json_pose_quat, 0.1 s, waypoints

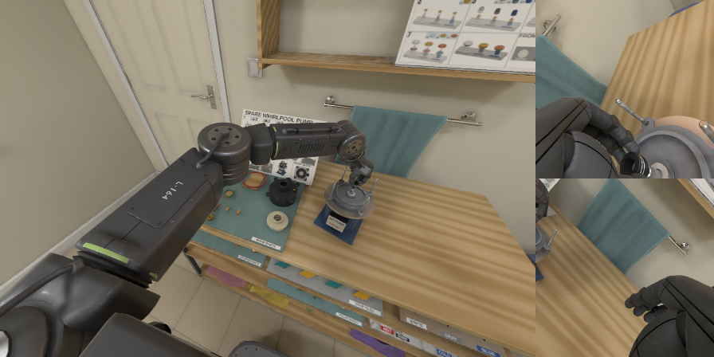R 419 -385 383, 0 0 -100, 100 0 0, 81, tips 13 -10 103, 18 89 104, 3 90 105, -11 90 102, -24 88 86. L 620 -117 214, 1 1 -100, -66 75 0, 15, tips 13 -24 104, 20 -52 105, 5 -52 106, -9 -34 50, -18 -34 46. Base. Head 18 42. Camera 133 23 611, 71 23 -67, 31 -95 0
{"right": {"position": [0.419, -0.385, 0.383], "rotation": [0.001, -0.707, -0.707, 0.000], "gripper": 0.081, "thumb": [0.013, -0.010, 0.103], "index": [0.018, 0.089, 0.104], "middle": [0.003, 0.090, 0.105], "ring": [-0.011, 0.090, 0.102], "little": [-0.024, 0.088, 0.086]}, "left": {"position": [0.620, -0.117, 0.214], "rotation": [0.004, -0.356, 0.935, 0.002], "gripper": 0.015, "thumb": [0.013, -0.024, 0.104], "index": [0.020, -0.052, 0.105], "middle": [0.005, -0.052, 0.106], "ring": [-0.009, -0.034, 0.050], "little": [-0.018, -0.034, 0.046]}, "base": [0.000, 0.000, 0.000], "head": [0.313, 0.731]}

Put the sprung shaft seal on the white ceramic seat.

{"right": {"position": [0.419, -0.384, 0.383]}, "left": {"position": [0.620, -0.117, 0.204], "rotation": [0.000, -0.357, 0.934, 0.002], "gripper": 0.001, "thumb": [0.014, -0.031, 0.103], "index": [0.020, -0.049, 0.105], "middle": [0.005, -0.048, 0.104], "ring": [-0.008, -0.034, 0.050]}, "base": [0.000, -0.001, 0.000], "head": [0.308, 0.734]}
